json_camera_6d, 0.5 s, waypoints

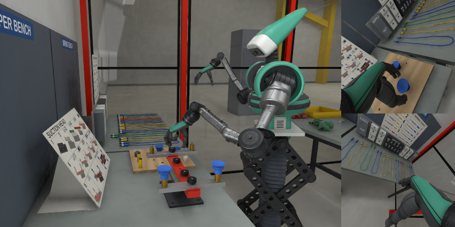R 239 -212 1810, -1 98 21, -98 -4 17, 96, tips 15 -12 123, 21 106 124, 4 106 125, -13 107 122, -28 104 102. L 31 157 1275, -1 98 20, 96 7 -29, 56, tips 15 -11 124, 23 -82 125, 6 -82 125, -10 -40 66, -21 -39 60. Base. Camera 463, 1 -98 -20
{"right": {"position": [0.239, -0.212, 1.810], "rotation": [-0.180, 0.203, -0.963, -0.984, -0.044, 0.174], "gripper": 0.096, "thumb": [0.015, -0.012, 0.123], "index": [0.021, 0.106, 0.124], "middle": [0.004, 0.106, 0.125], "ring": [-0.013, 0.107, 0.122], "little": [-0.028, 0.104, 0.102]}, "left": {"position": [0.031, 0.157, 1.275], "rotation": [0.294, -0.188, 0.937, 0.956, 0.065, -0.287], "gripper": 0.056, "thumb": [0.015, -0.011, 0.124], "index": [0.023, -0.082, 0.125], "middle": [0.006, -0.082, 0.125], "ring": [-0.010, -0.040, 0.066], "little": [-0.021, -0.039, 0.060]}, "base": [0.000, 0.000, 0.000]}

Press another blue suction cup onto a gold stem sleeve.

{"right": {"position": [0.239, -0.212, 1.809], "rotation": [-0.183, 0.199, -0.963, -0.983, -0.042, 0.178], "gripper": 0.096, "thumb": [0.015, -0.012, 0.123], "index": [0.021, 0.106, 0.124], "middle": [0.004, 0.106, 0.125], "ring": [-0.013, 0.107, 0.122], "little": [-0.028, 0.104, 0.102]}, "left": {"position": [0.031, 0.179, 1.281], "rotation": [0.294, -0.188, 0.937, 0.956, 0.064, -0.287], "gripper": 0.056, "thumb": [0.015, -0.011, 0.124], "index": [0.023, -0.082, 0.125], "middle": [0.006, -0.082, 0.125], "ring": [-0.010, -0.040, 0.065], "little": [-0.021, -0.039, 0.060]}, "base": [0.000, 0.000, 0.000]}
